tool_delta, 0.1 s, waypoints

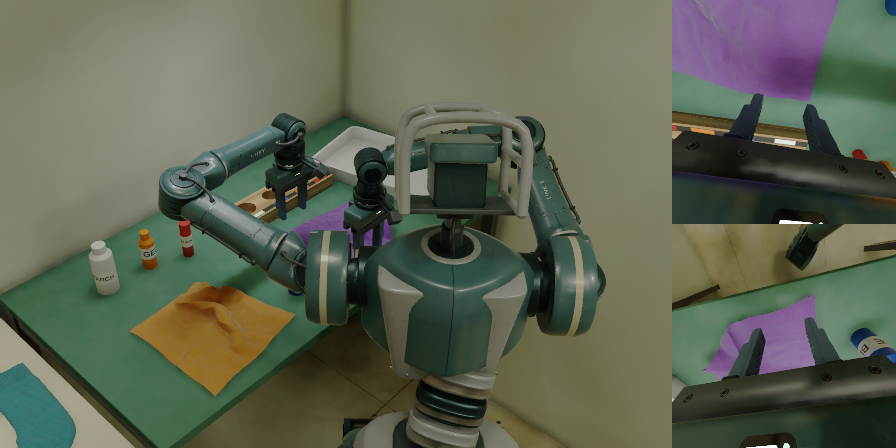R 64 986 1256, 0 100 0, -68 0 -74, 50. L -108 982 1402, 0 100 1, -72 0 -69, 51. Base. Camera 1073, 0 59 81, 100 1 0

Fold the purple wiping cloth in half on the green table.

R491510528500500502501 L501512531500500493500 B500500500
